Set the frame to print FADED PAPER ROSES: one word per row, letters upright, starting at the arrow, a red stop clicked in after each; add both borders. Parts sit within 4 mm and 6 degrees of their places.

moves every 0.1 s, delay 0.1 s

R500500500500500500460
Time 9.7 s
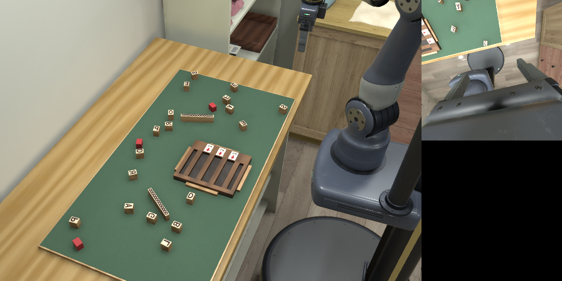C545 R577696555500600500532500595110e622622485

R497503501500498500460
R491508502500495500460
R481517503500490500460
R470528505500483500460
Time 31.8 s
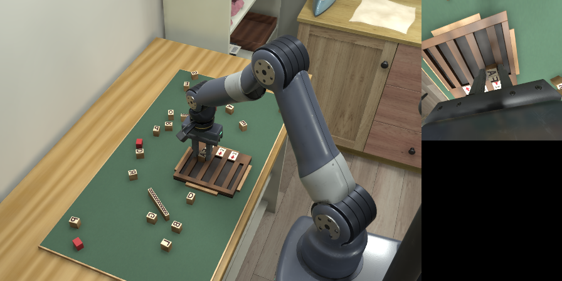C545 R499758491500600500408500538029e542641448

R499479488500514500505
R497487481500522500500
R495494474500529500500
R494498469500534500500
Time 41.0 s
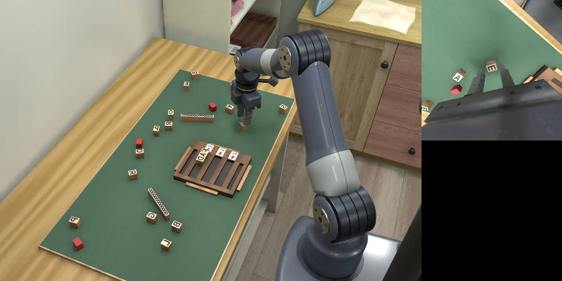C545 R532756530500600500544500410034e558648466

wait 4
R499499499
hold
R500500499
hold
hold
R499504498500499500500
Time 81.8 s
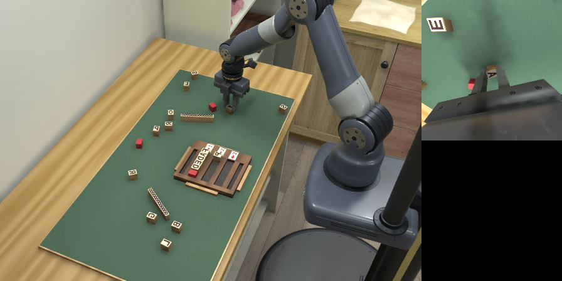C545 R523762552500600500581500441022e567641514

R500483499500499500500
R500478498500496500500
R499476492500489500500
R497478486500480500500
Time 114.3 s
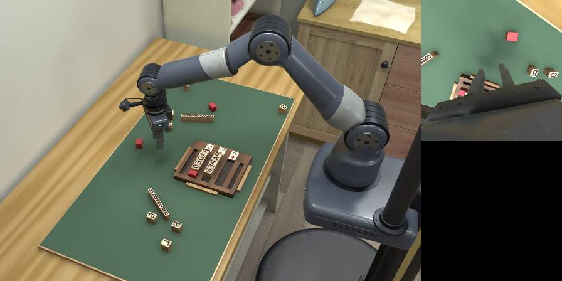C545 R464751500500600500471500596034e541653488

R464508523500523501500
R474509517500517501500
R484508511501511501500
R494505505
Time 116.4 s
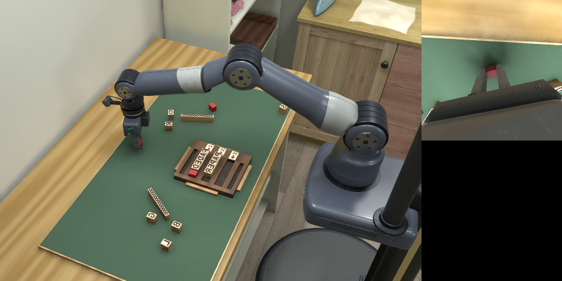C545 R449763509500600500505500600023e527676494

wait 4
R501494501
R501488500
R503481499499499501500
R506477497499497500500
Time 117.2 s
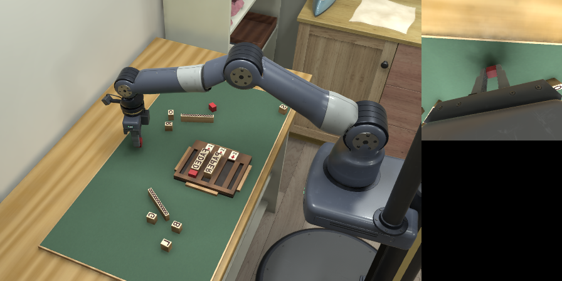C545 R448760509500600500505500600022e528675494

R514475491500492500500
R524477482500485500500
R536482474500477500500
R545489467500471500500
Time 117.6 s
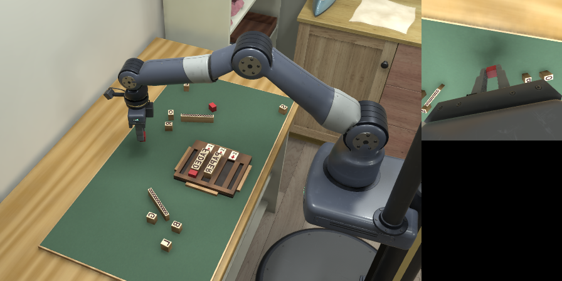C545 R454751505500600500492500600022e533664491

R549495463500468499500
R551498462500467499500
R552499462500466499500
R552500462500466500500
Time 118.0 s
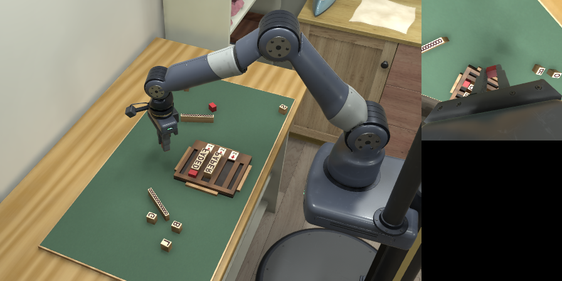C545 R474748490500600500448500585022e547646483

R549502464500468500500
R545504467500471499500
R534507476500478499500
R524510483499485499500
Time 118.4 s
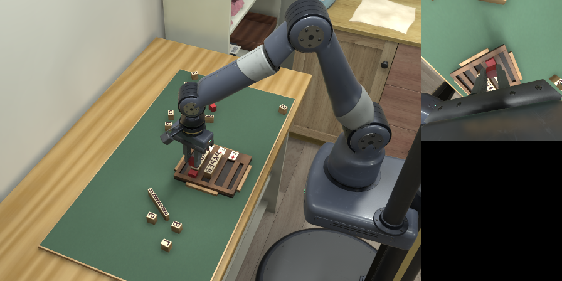C545 R495749474499600500414499552022e560636476

R513511491499492500500
R505510497500497500500
R501508500
R501506501
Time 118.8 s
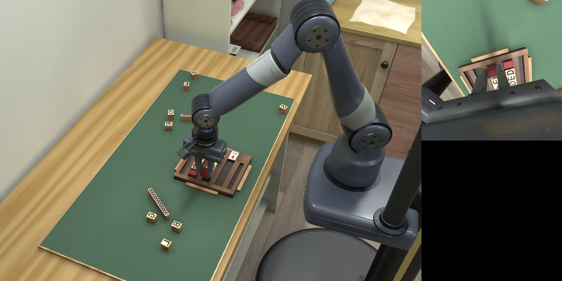C545 R502753469500600500408500538022e562635474

hold
hold
hold
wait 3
R502503503
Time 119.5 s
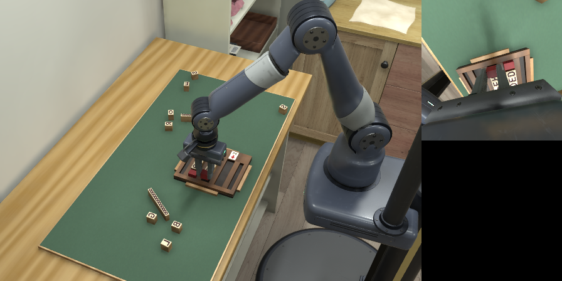C545 R502755469500600500408500538022e561635474

R503507505
R502509504
R501508501
R501507500
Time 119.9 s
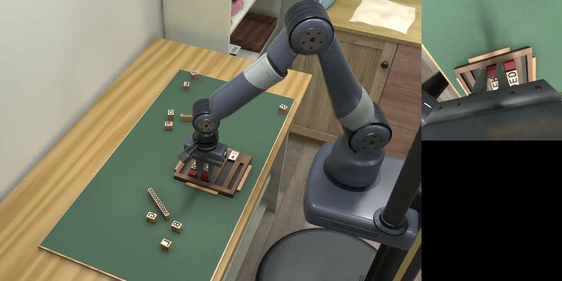C545 R503758471500600500408500538022e559636474

R501507500
R500505501
hold
hold
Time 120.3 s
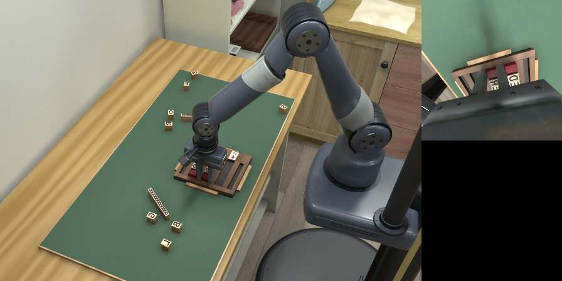C545 R502761470500600500408500538022e557638474

R501503501
R501506501
R501508501
R501511502
hold
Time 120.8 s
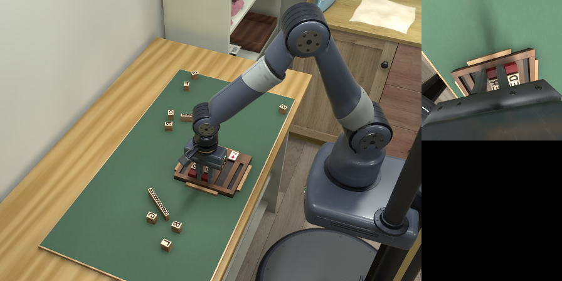C545 R502761470500600500408500538022e557638474

hold
R501505502
R501500502
R501498502
R501497502
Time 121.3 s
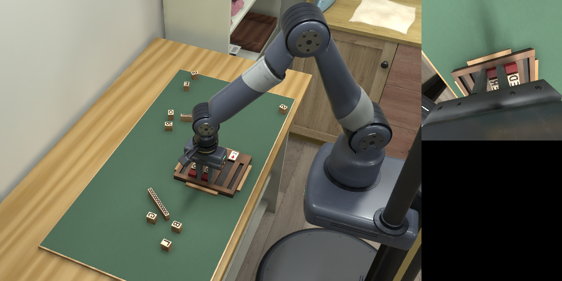C545 R502761470500600500408500538022e557638474

R501496502
hold
hold
hold
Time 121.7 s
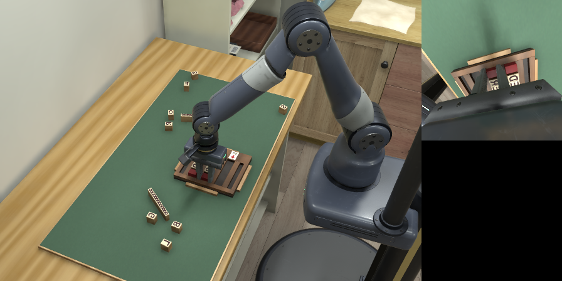C545 R502760470500600499408500538022e558637474

R501500502
R501501502501500500510
R501501502501500500507
R501500501
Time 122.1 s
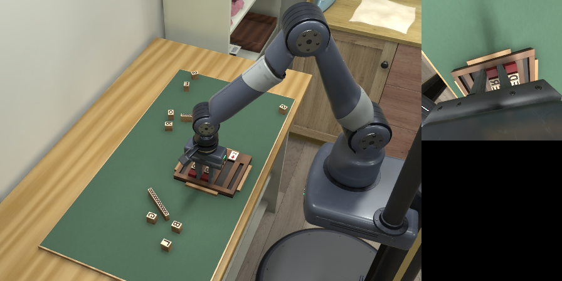C545 R502761471500600500408500538031e558637474

hold
R501498500
R501492500
R501486501
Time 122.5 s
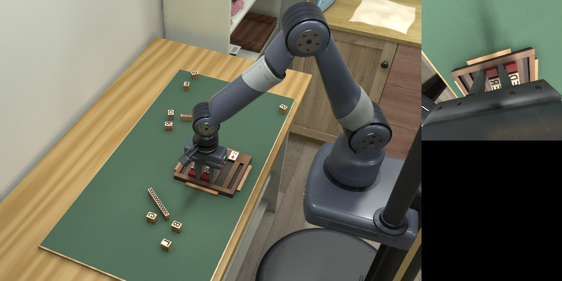C545 R503760471500600500408500538029e558637474

R498480506500499500500
R494477513500498500505
R489483524500495500500
R484491535500493500500
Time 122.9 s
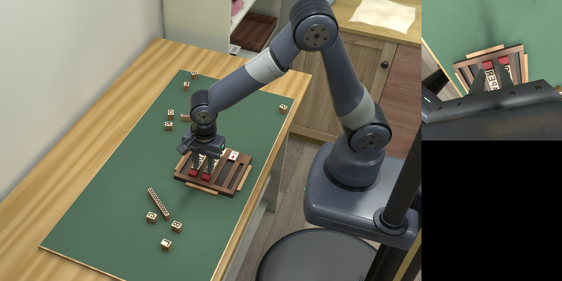C545 R500752474500600500407500536034e562635475

R478497543500492500500
R476499548500491500500
R475500550500491500500
R475500550500491500500
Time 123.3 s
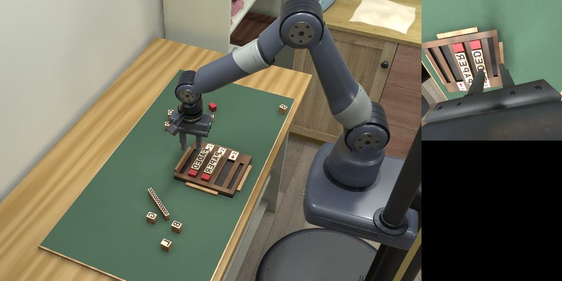C545 R490750493500600500403500524034e557638483

R475500549501490500500
R475501549501490500500
R477504547500491500500
R479507543500492501500
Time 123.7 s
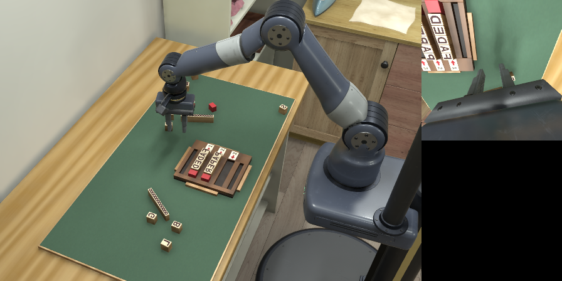C545 R479751514501600500400501509034e549647494

R484508534501494501500
R490508522501496500500
R495506511
R498505504500499501500
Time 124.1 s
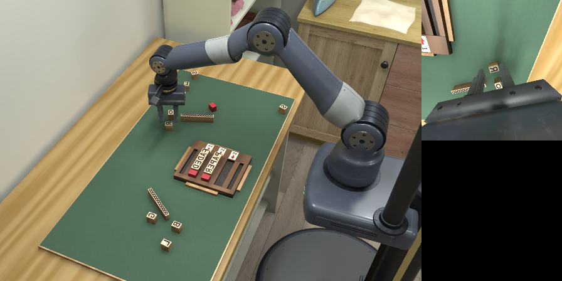C545 R472755527501600500400501501034e542656502

hold
hold
hold
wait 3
R501499499
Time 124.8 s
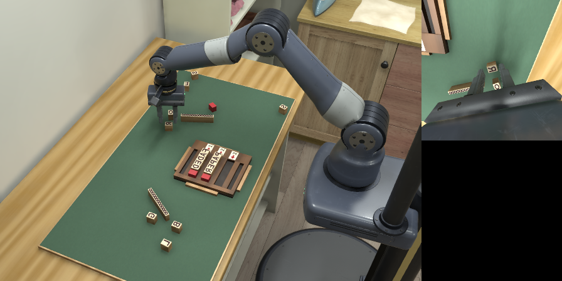C545 R472756528500600500400500500034e542657502

hold
hold
hold
R501505501500501500500
R501510501500502500500
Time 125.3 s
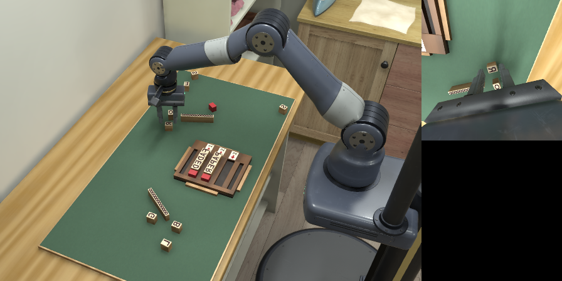C545 R471756527500600500400500501034e542657502

R501513500500502500500
R501512500
R501508500
hold
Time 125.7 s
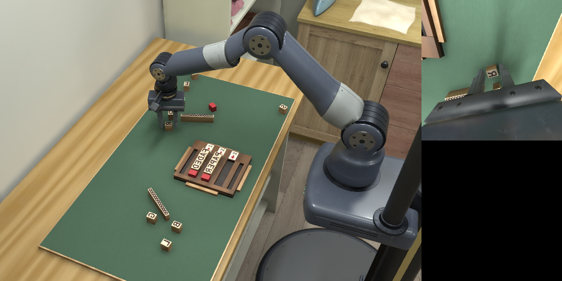C545 R472762528500600500400500503034e540659503

hold
R501499500500500500475
hold
hold
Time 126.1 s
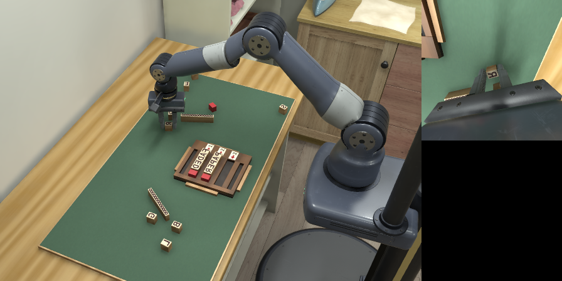C545 R472762528500600500400500503024e540660503

hold
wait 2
R501494500
R501489500
R502483499
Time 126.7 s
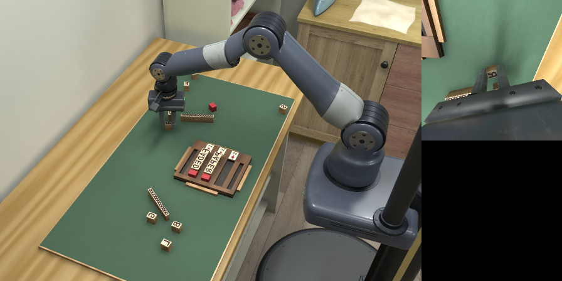C545 R471760528500600500400500503022e540659503

R505479496500501500500
R513476490500503500500
R522477482500505500500
R533483473500507500500
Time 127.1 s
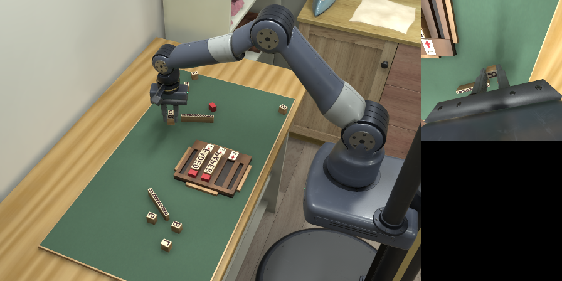C545 R475752525500600500400500506022e544653501

R541490465500508500500
R545496462500509500500
R547499461499510500500
R547499460499510499500
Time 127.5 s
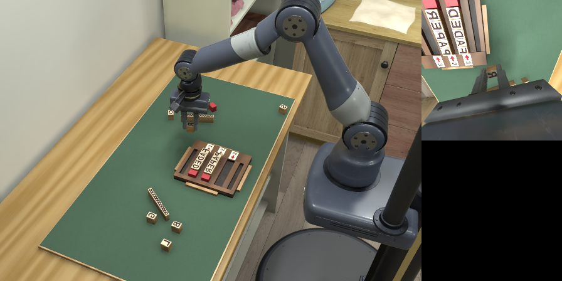C545 R493748510499600500402499519022e557640493

R546499461500510499500
R544502463500510500500
R541504466499509500500
R532507474499506500500
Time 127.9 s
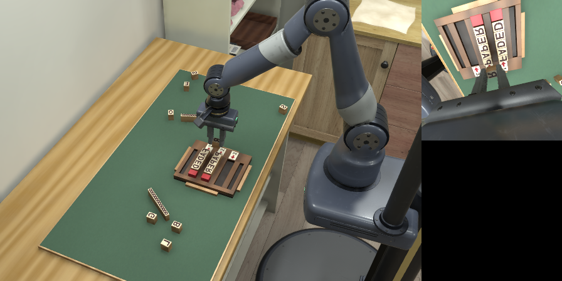C545 R513749493499600500406499533022e570631484

R521509483500504500500
R511510491
R504509497499501499500
R501508500
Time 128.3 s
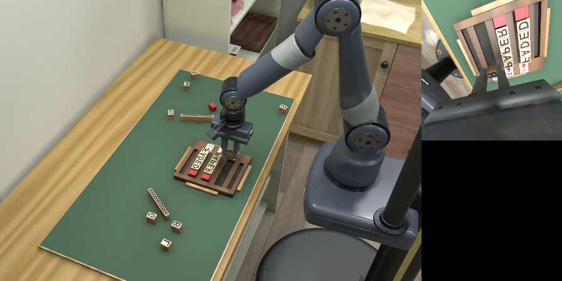C545 R521753487500600500408499538022e575628481

R500506500500500500500
hold
hold
hold
hold
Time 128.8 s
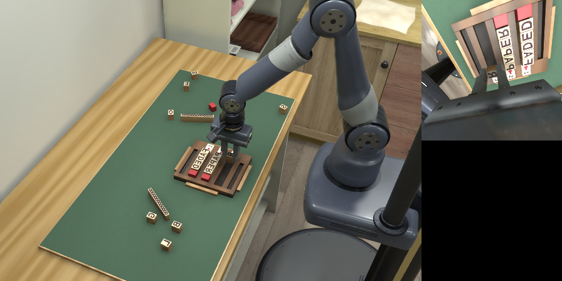C545 R521755487500600500408500538022e572629481

hold
R500500502
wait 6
R501502501
R501505501
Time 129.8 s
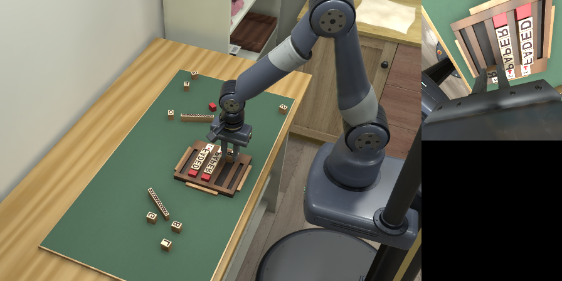C545 R520755487500600500408500538022e572629481

R501508501
R501508501
R501508502
R501508502
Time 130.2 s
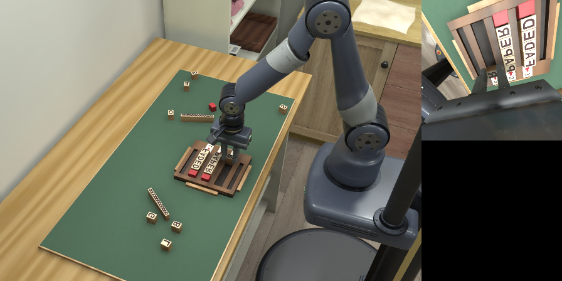C545 R520758487500600500408500538022e570631482

R501505501
hold
R501501500
hold
R501501500500500500510
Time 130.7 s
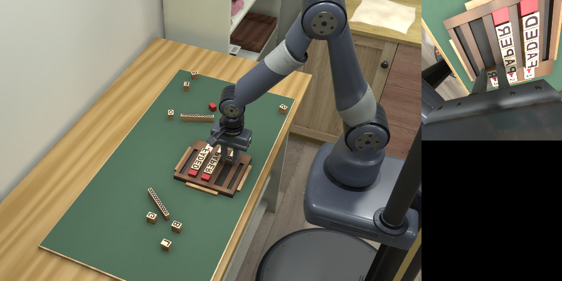C545 R521760488500600500408500538022e568631482

R501501500500500500507
hold
hold
R501498501
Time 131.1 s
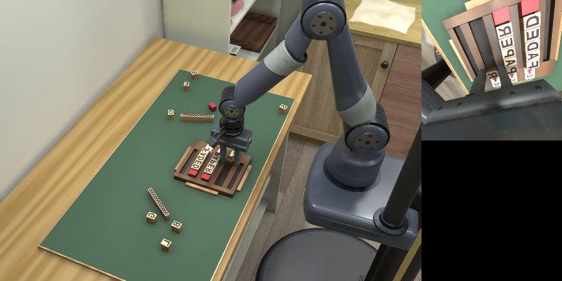C545 R521760488500600500408500538029e568632482

R501492501
R500486501
R496481505500503500500
R490478512500507500505
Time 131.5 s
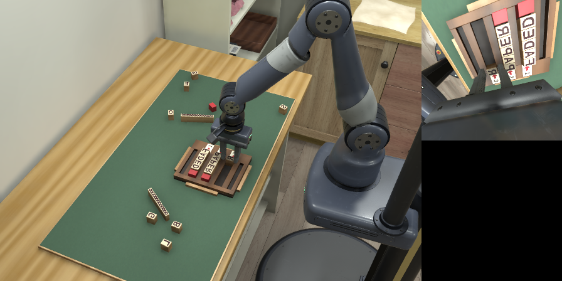C545 R520756488500600500408500539029e570630482

R481484524500513500500
R472491534500519500500
R465497543500523500500
R460499548500526500500
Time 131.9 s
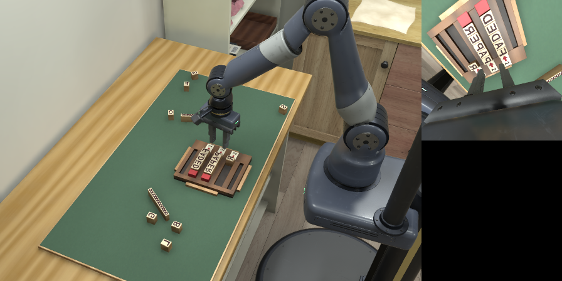C545 R510750499500600500419500559034e570631485

R459500549500527500500
R460500548500526501500
R460500549501527501500
R460501549501527500500
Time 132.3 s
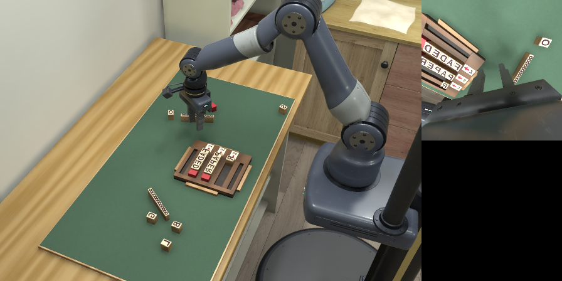C545 R492750520500600499449501586034e557640496

R461504546500525500500
R465507542500523501500
R473508532501518501500
R481508522501512501500
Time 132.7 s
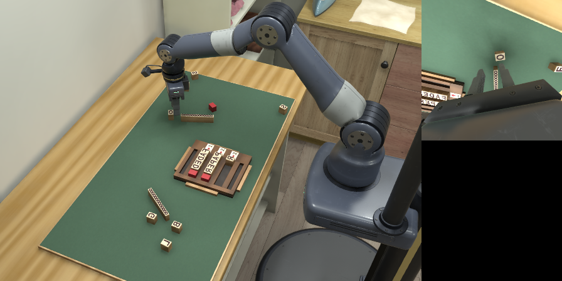C545 R476753539501600499483501599034e545655507

R491506511501506501500
R497504504500502501500
R500502500
hold
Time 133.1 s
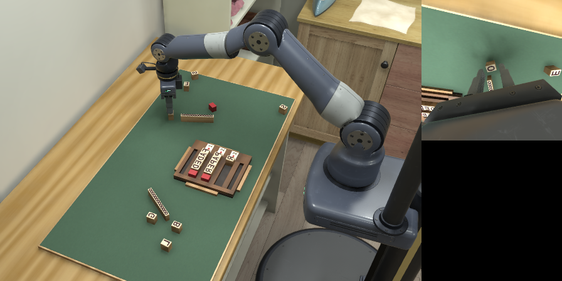C545 R472756544500600500491500600034e541662510

hold
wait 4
R501499499
hold
hold
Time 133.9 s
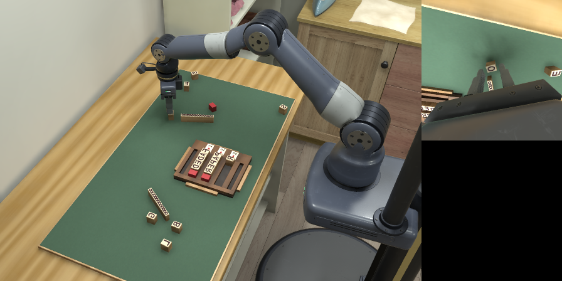C545 R472756543500600500491500600034e541662510

hold
R500505499500502500500
R500511498
R500514498500501500500
R501512499500501500500
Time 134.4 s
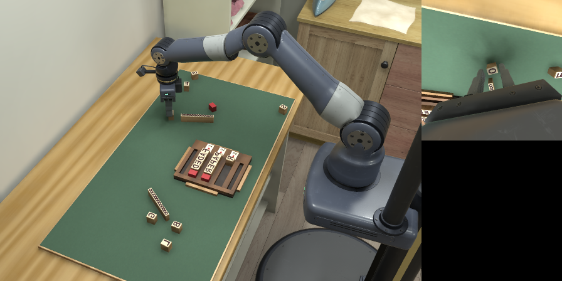C545 R471759543500600500493500600034e541663510

R501508500
hold
hold
R501499500500500500475
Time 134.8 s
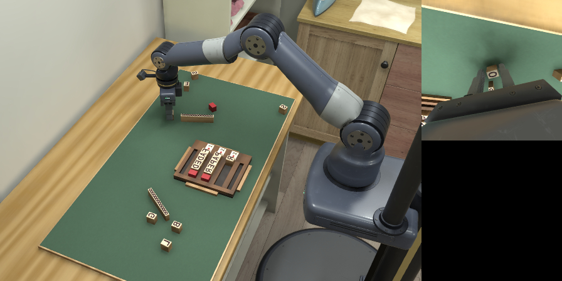C545 R471762543500600500494500600034e540665511

R501499500
hold
hold
hold
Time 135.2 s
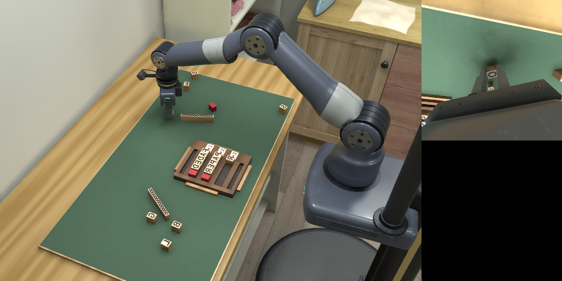C545 R471762543500600500494500600022e540665511

hold
R501494500
R501489500
R502482499500499500500
R504478496500498500500
R511477487500494500500
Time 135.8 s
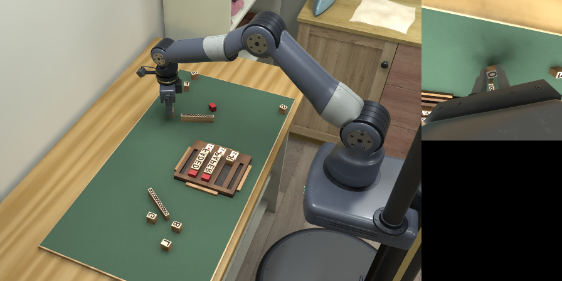C545 R471758543500600500493500600022e541663510

R518478477500488500500
R526483466500482500500
R532490458500478500500
R536495453500476500500
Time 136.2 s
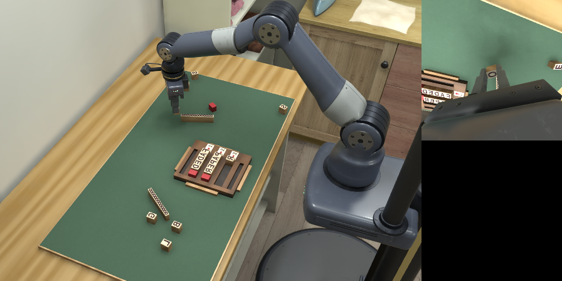C545 R478749533500600500476500597022e548651504

R537498452500475500500
R538499452500475499500
R538499452500475499500
R538499451499475500500
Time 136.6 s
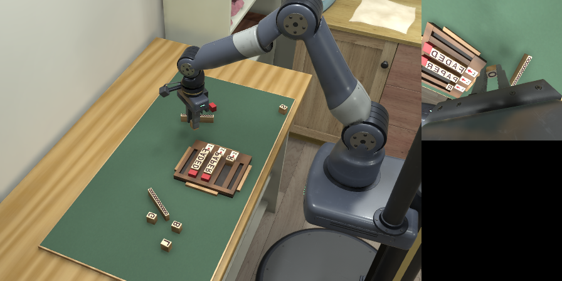C545 R494748513500600501443499582022e559638493

R537500452499475500500
R535502455500476499500
R532504459500478499500
R524506469499484500500
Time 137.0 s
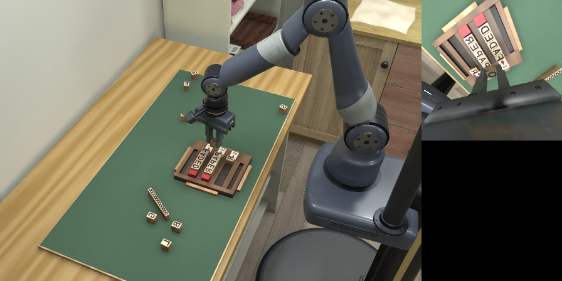C545 R511748492500600501416499555022e570630483

R517509479499489500500
R509510489
R503510496500498500500
R501508500
